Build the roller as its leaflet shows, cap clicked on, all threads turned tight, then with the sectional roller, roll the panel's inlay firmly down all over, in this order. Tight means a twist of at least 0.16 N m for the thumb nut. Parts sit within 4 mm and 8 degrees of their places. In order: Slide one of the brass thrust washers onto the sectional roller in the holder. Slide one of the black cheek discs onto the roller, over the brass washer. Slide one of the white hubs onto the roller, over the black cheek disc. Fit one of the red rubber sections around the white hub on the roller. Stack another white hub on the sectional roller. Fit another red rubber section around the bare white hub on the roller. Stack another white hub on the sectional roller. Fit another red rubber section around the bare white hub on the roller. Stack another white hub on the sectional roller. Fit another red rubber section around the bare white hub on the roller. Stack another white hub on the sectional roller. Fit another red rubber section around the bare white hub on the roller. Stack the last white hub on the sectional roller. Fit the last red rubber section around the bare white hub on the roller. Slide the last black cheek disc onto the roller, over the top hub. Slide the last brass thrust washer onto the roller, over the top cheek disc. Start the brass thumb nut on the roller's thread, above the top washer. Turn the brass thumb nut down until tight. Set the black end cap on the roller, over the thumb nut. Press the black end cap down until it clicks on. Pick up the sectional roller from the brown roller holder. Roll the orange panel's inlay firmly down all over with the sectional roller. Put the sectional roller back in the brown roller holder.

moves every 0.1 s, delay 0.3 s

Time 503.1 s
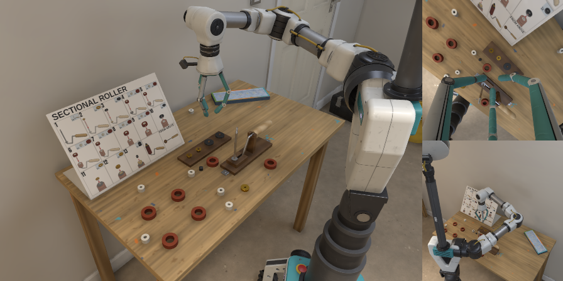C537 R501643485501600500544500590033t500477699i520511698m481511698e566584543

R484555508500485501500t500497501i505503502m495503502
R488547506500488501500m488507504
R492534504
R495525502
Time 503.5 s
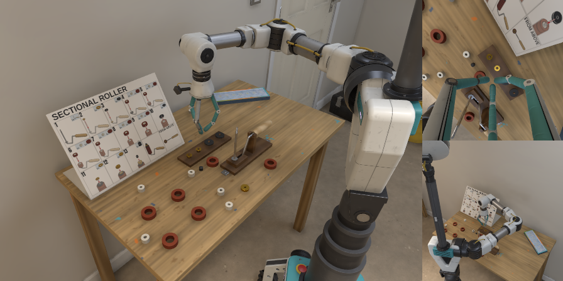C537 R496663488501600500528500596010t500485697i509505696m492505696e565594543

R497515501
R499508500
R500503499
R501501499
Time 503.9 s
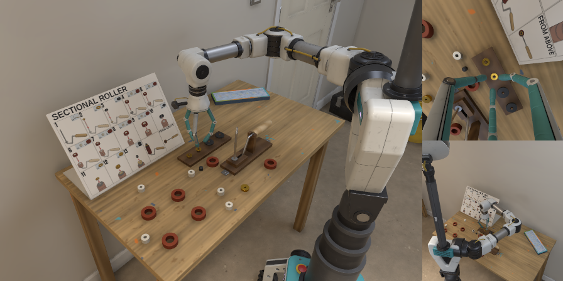C537 R492677490500600500517500599034t500477699i520512700m480512700e564601543

hold
hold
hold
R501503500501500500500
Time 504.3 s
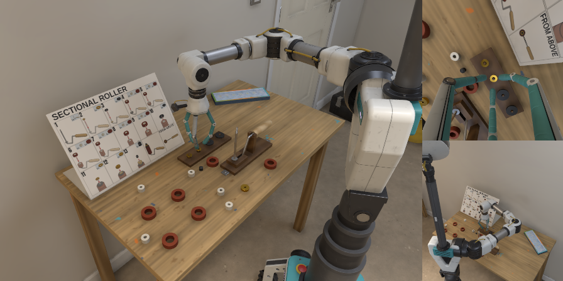C537 R492680491500600500517500599034t500477699i520512700m480512700e564602542

R501508501
R502515501
R501517500
R501516500
R501513499
R501509499
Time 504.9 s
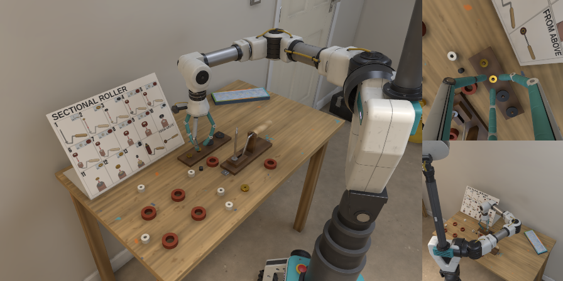C537 R492683491500600500517500599034t500477699i520512700m480512700e564603542

R500505499
hold
hold
R501499499
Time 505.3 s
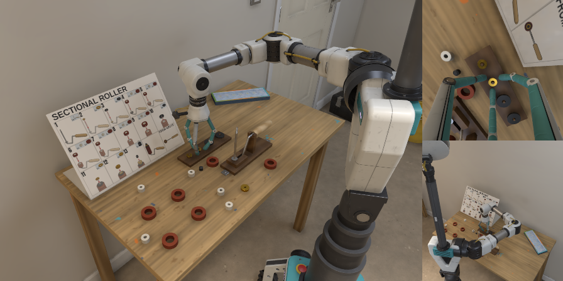C537 R492688491500600500517500598034t500477699i520512700m480512699e564605542

R501496499t500502500i498498500m502499500
Rt500505500i496497500m504498500
Rm504498500
Rt500505500i496498500m504498500
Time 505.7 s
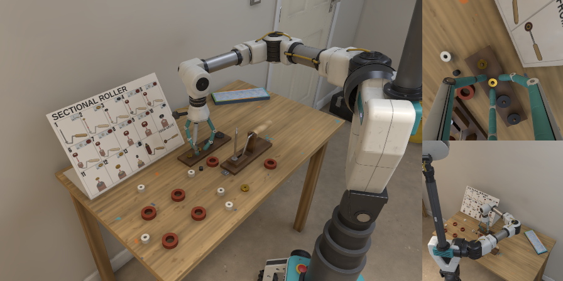C537 R492688491500600500517500598034t500477699i520512699m480512699e564605542

Rt500502499i497499499
Rt500503499i495497499m504497499
Rt500501500i499499500m501499500
Rt500503500i496498499m503498499
